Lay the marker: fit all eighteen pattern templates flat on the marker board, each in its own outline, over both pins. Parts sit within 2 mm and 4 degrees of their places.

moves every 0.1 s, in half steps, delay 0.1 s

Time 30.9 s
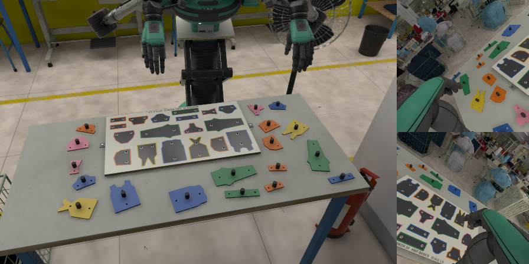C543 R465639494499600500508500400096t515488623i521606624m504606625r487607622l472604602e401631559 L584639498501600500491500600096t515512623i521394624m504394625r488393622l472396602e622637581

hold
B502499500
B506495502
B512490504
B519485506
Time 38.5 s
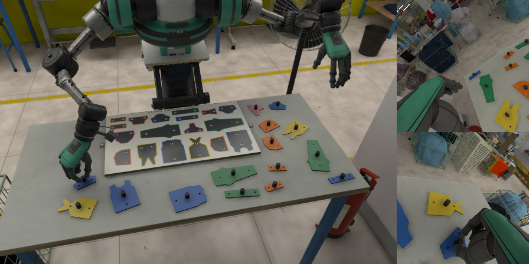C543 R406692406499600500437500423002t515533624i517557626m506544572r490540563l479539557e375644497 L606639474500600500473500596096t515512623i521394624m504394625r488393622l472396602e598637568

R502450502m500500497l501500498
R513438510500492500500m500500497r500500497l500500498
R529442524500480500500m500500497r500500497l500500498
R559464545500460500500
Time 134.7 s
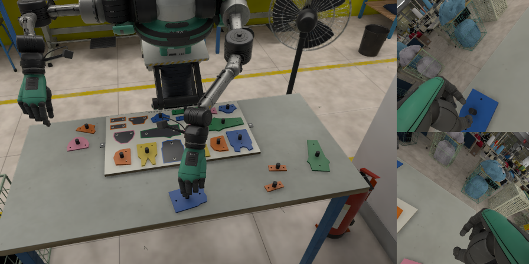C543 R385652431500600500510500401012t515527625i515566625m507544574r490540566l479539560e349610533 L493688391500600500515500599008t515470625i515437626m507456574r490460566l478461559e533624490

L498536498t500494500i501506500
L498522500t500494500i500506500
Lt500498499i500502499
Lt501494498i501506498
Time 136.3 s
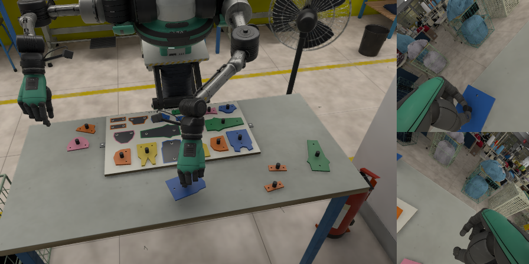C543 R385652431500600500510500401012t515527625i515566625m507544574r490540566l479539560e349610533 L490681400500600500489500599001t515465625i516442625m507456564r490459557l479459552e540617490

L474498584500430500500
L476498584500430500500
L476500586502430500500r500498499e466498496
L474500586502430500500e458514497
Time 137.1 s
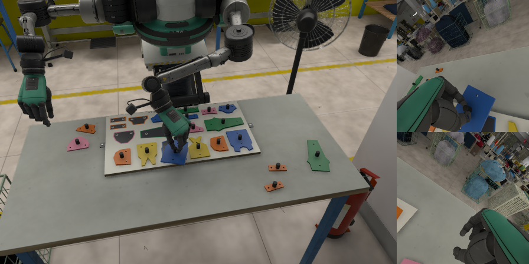C543 R385652431500600500510500401012t515527625i515566625m507544574r490540566l479539560e349610533 L480680434500600499412500547002t515465625i516442625m507455563r490457556l478458551e530621490

L487526543502466500500
L494534519502484500500
L497532508502494500500
L500522502
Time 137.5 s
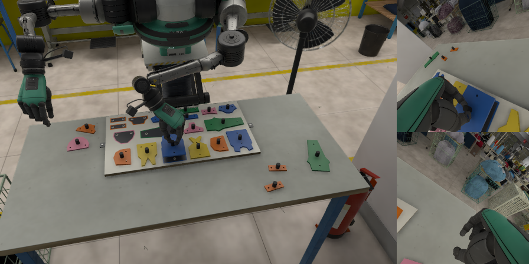C543 R385652431500600500510500401012t515527625i515566625m507544574r490540566l479539560e349610533 L479685439500600500406500533002t515465625i516442625m507455563r490457556l478458551e526626491

hold
hold
hold
hold
L500502500500498500500
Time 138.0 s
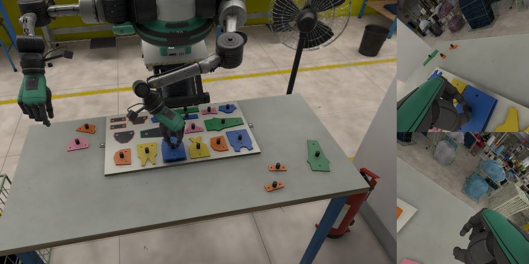C543 R385652431500600500510500401012t515527625i515566625m507544574r490540566l479539560e349610533 L479687439500600500405500533002t515465625i516442625m507455563r490457556l478458551e526626491

L500506500
L500508500500498500500
L500510500
L500512500
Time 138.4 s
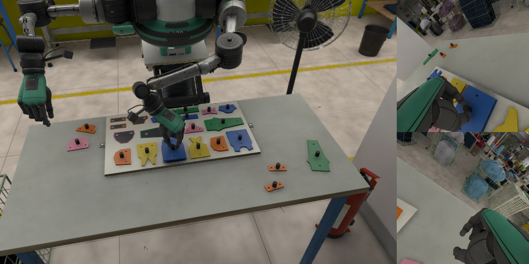C543 R385652431500600500510500401012t515527625i515566625m507544574r490540566l479539560e349610533 L479689439500600500405500531002t515465625i516442625m507455563r490457556l478458551e525627491

L500512500
hold
hold
hold
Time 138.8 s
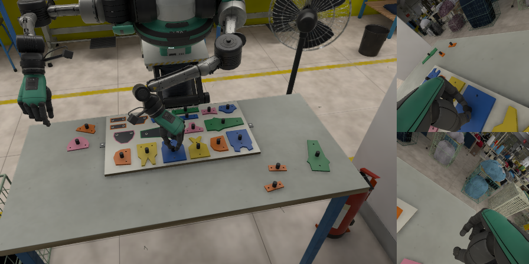C543 R385652431500600500510500401012t515527625i515566625m507544574r490540566l479539560e349610533 L479691439500600500405500531004t515466625i516441626m507455563r490457556l478458551e525628491

L500502500t501494498i500506498
Lt500499500i500501500
Lt500501500i500499500
Lt500502500i500498500
Lt500502500i500498500
L500498500t500503500i500497500
L500478500t500505500i499494500m500500502r500501502l500501501
L502458500m500500504r500502506l500501503
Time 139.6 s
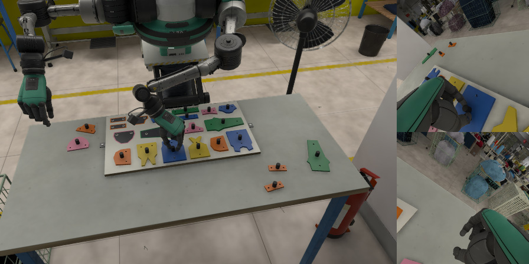C543 R385652431500600500510500401012t515527625i515566625m507544574r490540566l479539560e349610533 L479690439500600500405500532009t515470625i516437626m507455563r490457556l478458551e525628491

L517452494500508500500m500501504r500501504l501503504
L536460484500520500500m500501507r500503504l501502505e549468492
L574476466500540500500m500500504r500502504l500500503
L604492454500556500500m499499504l500500503
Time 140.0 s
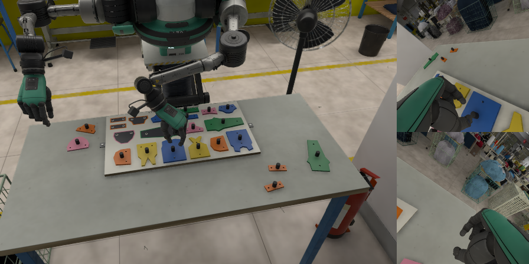C543 R384652431500600500510500401012t515527625i515566625m507544574r490540566l479539560e349610533 L483682437500600500409500540012t515472625i515434626m507456569r490460561l479461556e535622490

L623500448502564500500m499500502l500500503
L623500448500566500500m500500502r500500502l500500502e631472535
L623498448500568500500m500500502l501500502e622472544
L621498448500568500500m500500502r500499501e611480553
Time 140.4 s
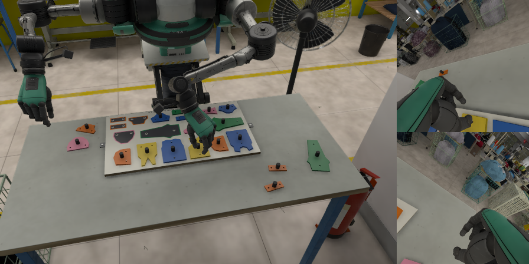C543 R385652431500600500510500401012t515527625i515566625m507544574r490540566l479539560e349610533 L508682426500600500435500576013t515473625i515434626m506456572r490461565l478461559e562617496

L623500448500568500500r500499501e596490555
L623500446500566500500e578492553
L623500446500566500500e561496547
L619498445500566502500e540498535
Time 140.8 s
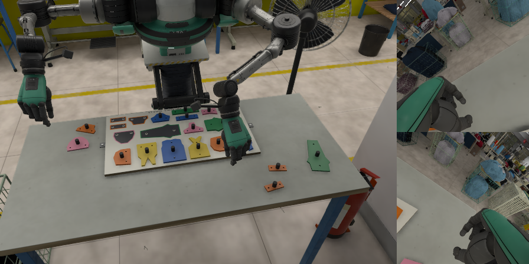C543 R385652431500600500510500401012t515527625i515566625m507544574r490540566l479539560e349611533 L532682416501600501478499597013t515473625i515434626m506456574r490460566l479461560e578615507

L610498450498560502500e522500521
L598496453498554502500
L583506461498546500500
L564524471498536500500
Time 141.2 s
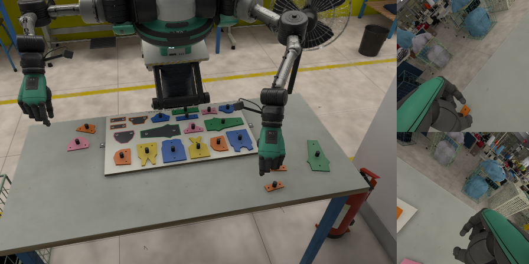C543 R385652431500600500510500401012t515527625i515566625m507544574r490540566l479539560e349610533 L556682405500600501522499598013t515473625i515434626m506456574r490460566l479461560e580617508

L542536483498524500500
L519524492498512500500
hold
hold
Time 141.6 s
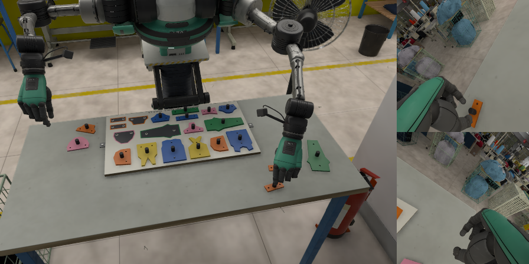C543 R385652431500600500510500401012t515527625i515566625m507544574r490540566l479539560e349610533 L561687403500600500532500595013t515473625i515434626m506456574r490460566l479461560e577622507

L500498500
hold
hold
L498520498t500494500i500505500
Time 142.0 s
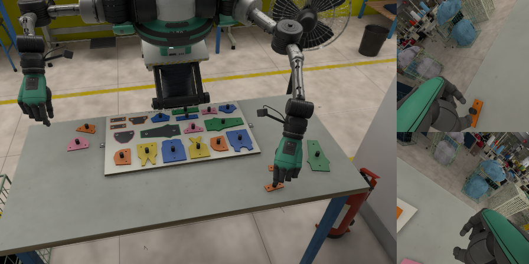C543 R385652431500600500510500401012t515527625i515566625m507544574r490540566l479539560e349610533 L562687403501600500532500595013t515473625i515434626m506456574r490460566l479461560e577622507

L498538498i500506500
L498540500t500494500i500506500
L500522500t501494500i501506500
L500508500t500495500i501506500
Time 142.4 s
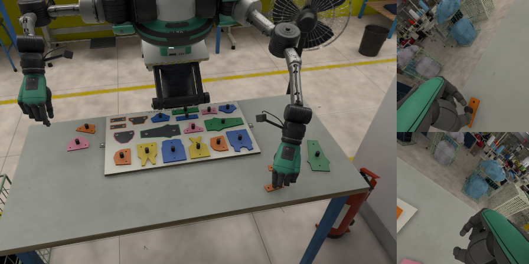C543 R385652431500600500510500401012t515527625i515566625m507544574r490540566l479539560e349610533 L561693402500600500532500595004t515467625i515439626m506456574r490460566l479461560e575625506

Lt500498499i500503499
Lt501494498i501507498m500500499r500500499l500500499
Lt501490496i502510496m500500497r500500497l500500497
Lt501489496i502510496
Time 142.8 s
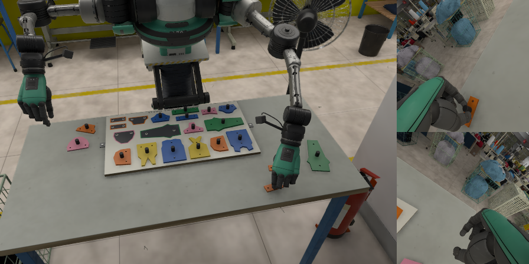C543 R385652431500600500510500401012t515527625i515566625m507544574r490540566l479539560e349610533 L561693402501600500532500595002t515466625i516441626m506456573r490460566l479461560e574625506

Lt501488496i502511496m500500497r500500497l501500497
L500496500m500500497r500500497l501499497
L500474500t501489497m500500497
L498450502m500500497r500500497l500500498
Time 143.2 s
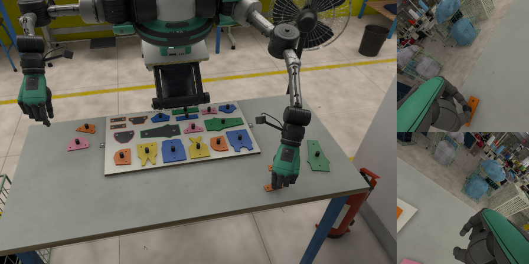C543 R385652431500600500510500401012t515527625i515566625m507544574r490540566l479539560e349610533 L561692402501600500532500595001t515465624i516442625m506456569r490460561l479460555e575625506

L485436508m500500497r500500497l500500498e523462511
L461440520e526460515
L425460538500502500500m500500497r500499498l500499498e530464520
L393484552502504500500e524474519
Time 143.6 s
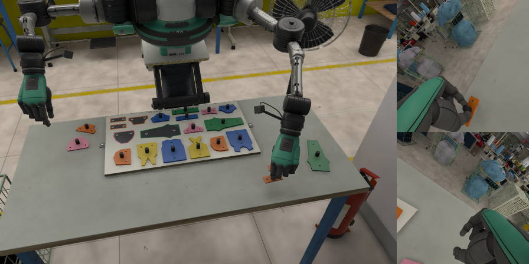C543 R385652431500600500510500401012t515527625i515566625m507544574r490540566l479539560e349610533 L556681405501600499532500595001t515465624i516442625m506456566r490460559l479460553e580617509

L376498562502504500500m500500497r499499498l500499498e515480512
L374498562500504502500e506484505
L374498564e498488498
L372500566502504502500t502489497m500499499r500498499l500499499e487494486
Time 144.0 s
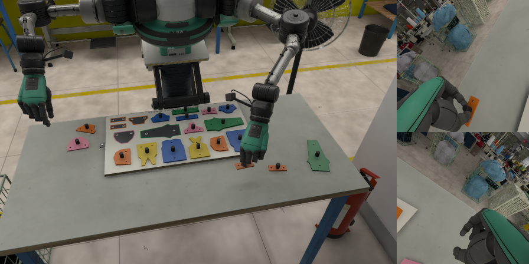C543 R385652431500600500510500401012t515527625i515566625m507544574r490540566l479539560e349610533 L528680419500600499535501594001t515465624i516442625m506456563r490459556l478459551e582614510

L372500564502504500500e480498480
L374500564e473500475
L374498564500502500500e463502470
L374498564502504500500e454506464
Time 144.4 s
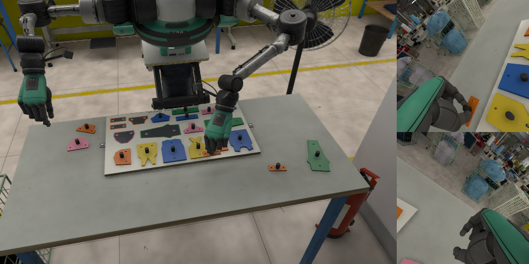C543 R385652431500600500510500401012t515527625i515566625m507544574r490540566l479539560e349610533 L502680432501600499537500593002t515465624i516441625m506455562r490457556l478458550e577613505

L372500564e442508459
L374502564502504502500e436510458
L374500562500504502500e428510459
L374500562500504500500e420512461
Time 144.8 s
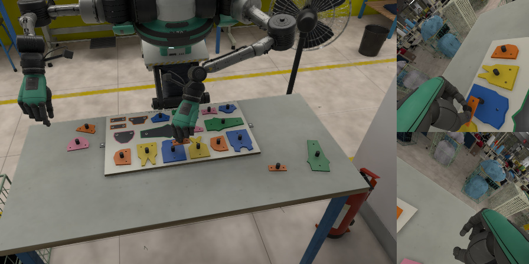C543 R385652431500600500510500401012t515527625i515566625m507544574r490540566l479539560e349611533 L480681443500600500539500592002t515465624i516441625m506455562r490457556l478458550e564615497

L374498564e410512463
L374498564500504500500e403512469
L374498564e396512476
L374500564500504500500e391518483
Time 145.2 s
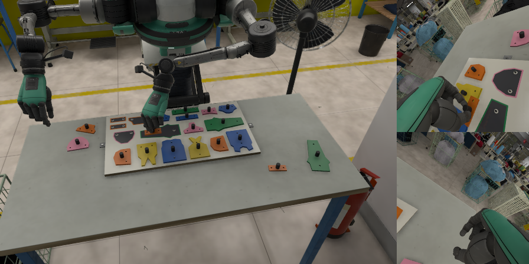C543 R385652431500600500510500401012t515527625i515566625m507544574r490540566l479539560e349610533 L451680457500600500542500591002t515465624i516441625m506455562r490457556l478458550e544618491

L374500564e390550497
L380502561498504502500e394580512
L408510548e417580523
L442522530e445564524
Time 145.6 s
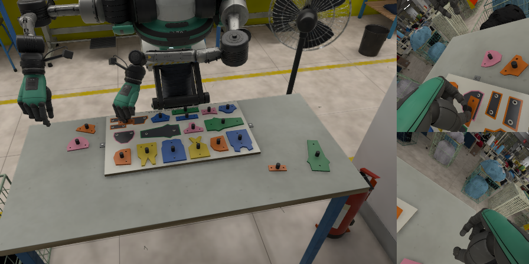C543 R384652431500600500510500401012t515527625i515566625m507544574r490540566l479539560e349610533 L429681468500600500543500590002t515465624i516441625m506455562r490457556l478458550e524630492

L474530513e473552521
L493532505e492546519
L500520502e501528512
L502508500e501510506
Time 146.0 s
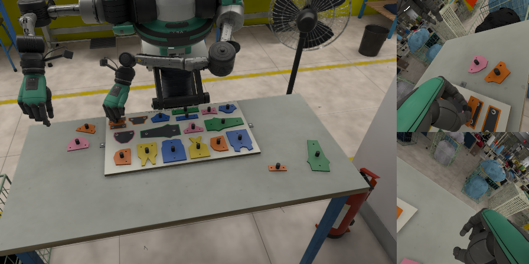C543 R385652431500600500510500401012t515527625i515566625m507544574r490540566l479539560e349610533 L424687471500600500543500590002t515465624i516441625m506455562r490457556l478458550e520639496

Le500502500
hold
hold
L502498500500498500500
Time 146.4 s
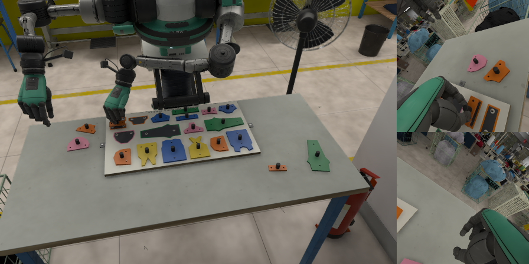C543 R385652431500600500510500401012t515527625i515566625m507544574r490540566l479539560e349610533 L424687471500600499544501590002t515465624i516441625m506455562r490457556l478458550e520639496

L504500500500496500500
L502504502
L500508502e497514508
L500512500e497518510
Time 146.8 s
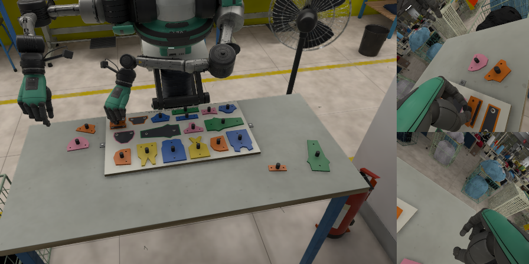C543 R385652431500600500510500401012t515527625i515566625m507544574r490540566l479539560e349610533 L424688471500600500542500591002t515465624i516441625m506455562r490457556l478458550e520640496

L500512500e499518510
L500512500e499516508
L500508500e499514506
hold
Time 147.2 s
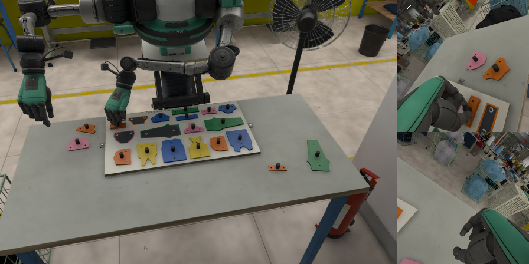C543 R385652431500600500510500401012t515527625i515566625m507544574r490540566l479539560e349610533 L424691471500600500542500591002t515465624i516441625m506455562r490457556l478458550e520644498

hold
hold
L500502500t501494498i500506498
Lt500499500i500501500
Lt500501500i500499500
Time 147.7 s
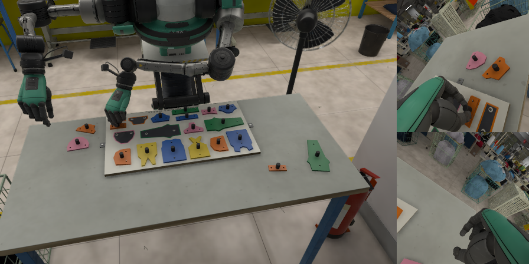C543 R385652431500600500510500401012t515527625i515566625m507544574r490540566l479539560e349610533 L424691471500600499542501591003t515466625i516441626m506455562r490457556l478458550e520644498

Lt500501500i500498500
Lt500502500i500498500
L500498502t500503500i500497500
L500478502t500506500i499495500m500500502r500501502l500501501
R502502502 L504458500m500503505r500502506l501502505
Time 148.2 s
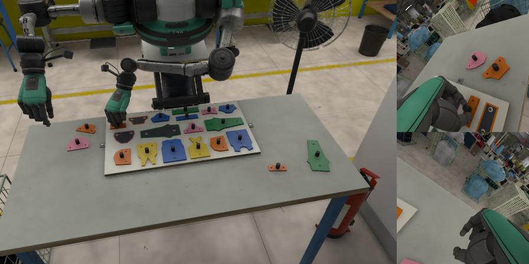C543 R385652431500600500510500401012t515527625i515566625m507544574r490540566l479539560e349610533 L424691471500600500542500591007t515468625i516438626m506455562r490457556l478458551e520644498

R503516508 L518452498500498500500m500501505r500501505l500502504
R506540521500502500500 L541462495500494498500m500501507r500501503l501502506
R512576540500506500500 L578478489500490498500r500500502
R520604557500508500500 L611488485502488500500m500499504r500500502l501501504e599500499
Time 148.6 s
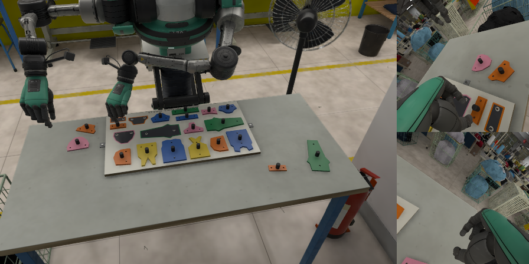C543 R385658434500600500509500400012t515527625i515566625m507544574r490540566l479539560e349611536 L429682470500600499540500592012t515473625i515434626m507457569r490459561l478461556e527642497

R522610567500508500500e499504542 L631488483502486500500m500500502r500500502e618496506
R523600565498506500500e500504536 L635478483500486500500m500500502r500500502e617492514
R516584550498506500500e500504520 L635474483500486498500m500500502r500500502e614490521
R510568531e500502504 L633474485500486498500m500500502r500500502e613486531
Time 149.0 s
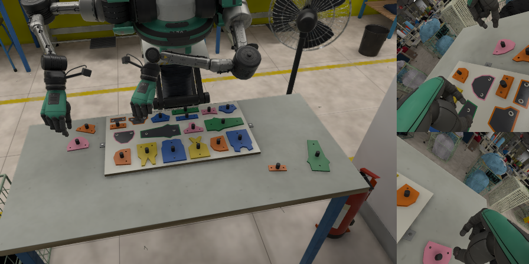C543 R390681447500600499503499400012t515527625i515566625m507544575r490540566l479539560e349611543 L459678467500600499529501596013t515473625i515434626m507457573r490459564l479461559e551641499

R504538515 L633474485502484498500e610482539
R502514504 L634474487502484500500r500501501e607478549
L634474489502486500500e606474559
L634474491500486498500e599470568
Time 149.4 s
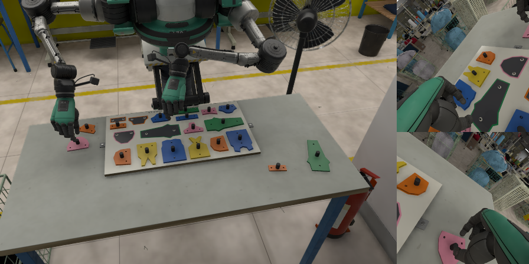C543 R390686449500600499503499400012t515527625i515566625m507544575r490540566l479539560e349612543 L486673464500600500519500598013t515473625i515434626m507457574r490460566l479461559e573637509

L631474495500486498500e592468575
L631474497502484500500e585466584
L631474499502486500500e578462592
L631474499500486500500e569456597
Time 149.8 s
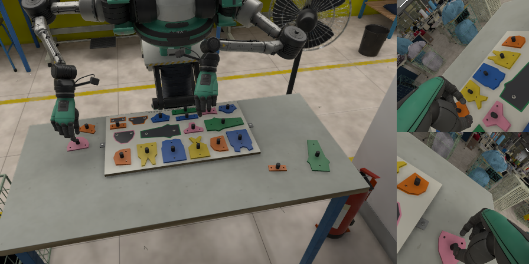C543 R390686449500600499503499400012t515527625i515566625m507544575r490540566l479539560e349611543 L509668463500600500510500600013t515473625i515434626m507457574r490460566l479461559e591630526

L631478503500486498500e559454599
L630476505500484498500e549452602
L628474509500484500500
L628476511500486500500
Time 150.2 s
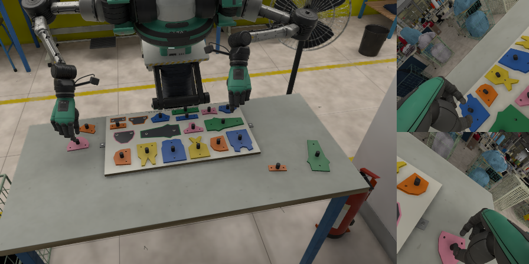C543 R390686449500600499503499400012t515527625i515566625m507544575r490540566l479539560e349611543 L536663464500600500500500600013t515473625i515434626m507457574r490460566l479461559e601620547

L630478511500486500500
L629478513500486500500
L629478515500484500500
L629478517500484500500
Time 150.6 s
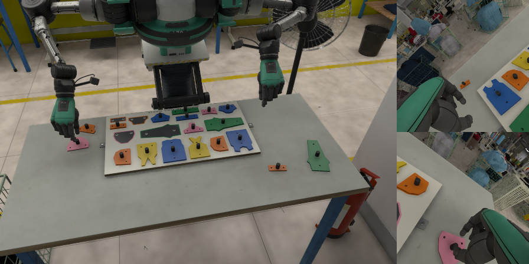C543 R390686449500600499503499400012t515527625i515566625m507544575r490540566l479539560e349611543 L565658467500600500488500599013t515473625i515434626m507457574r490460566l479461559e604611567

L629480519500486500500
L628480521500486500500
L628482521500486500500e491484547
L622484520500486498500e490490531
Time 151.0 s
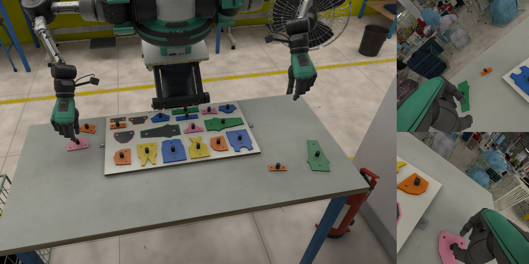C543 R390686449500600499503499400012t515527625i515566625m507544575r490540566l479539560e349611543 L588654471500600500480500598013t515473625i515434626m507457574r490460566l479461559e602604579

L593488515500488498500
L559496511
L528496505500496500500
hold
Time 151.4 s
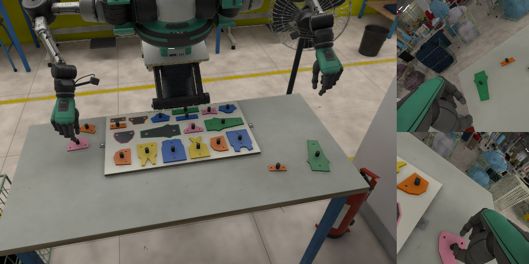C543 R391686449500600499503499400012t515527625i515566625m507544575r490540566l479539560e349612543 L606652474500600500473500596013t515473625i515434626m507457574r490460566l479461559e601603582

hold
hold
R496522504t500504500i500498500
R491540507502500500500t500506500i500496500
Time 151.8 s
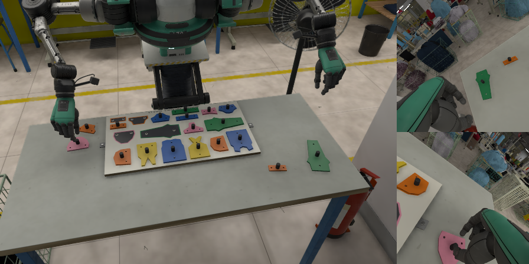C543 R390687449500600499503499400012t515528625i515566625m507544575r490540566l479539560e349612543 L606652474500600500473500596013t515473625i515434626m507457574r490460566l479461559e601603582

R491538505t500506500i500496500
R496522502t500506500i500496500
Rt500505500i500496500
Rt500505499i500496500 L500498500
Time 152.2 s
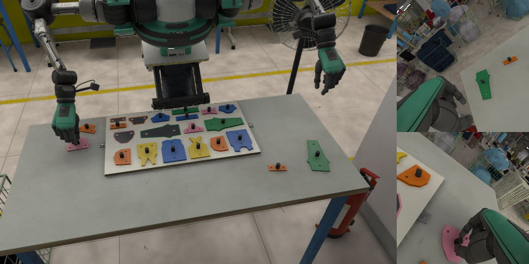C543 R389693450500600500503500400003t515535625i515561625m507544575r490540566l479539560e349612542 L606652474500600500473500596013t515473625i515434626m507457574r490460566l479461559e601603582

Rt500502499i500498499
Rt501506498i501494498m500500498r500500499l500500499
Rt501510496i502490496m500500497r500500497l501500497
R500500500
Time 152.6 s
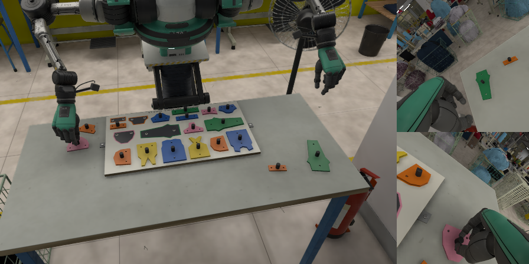C543 R389693450500600500503500400001t515536624i516560625m507544573r490540565l479539559e349612542 L606652474500600500473500596013t515473625i515434626m507457574r490460566l479461559e601603582

R500496500t501510497i501491497m500500497r500500497 L500500500
R500474500m500500497r500500497l501500498
R500450500m500500497l501500498
R504438500500492500500m500500497r500500497l500500498
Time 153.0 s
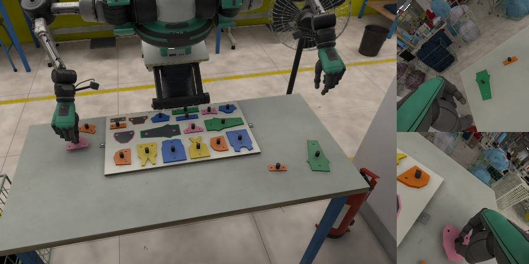C543 R389687450500600500503500400001t515536624i516560625m507544569r490540561l479539555e349611544 L606652474500600500473500596013t515473625i515434626m507457574r490460566l479461559e601603582

R510442501500480500500m500500497l500500498
R520462504500460500500m500500497r500501497l500500498
R528484505500442498500
R530498505500432498500m500500497r500501498l500501498
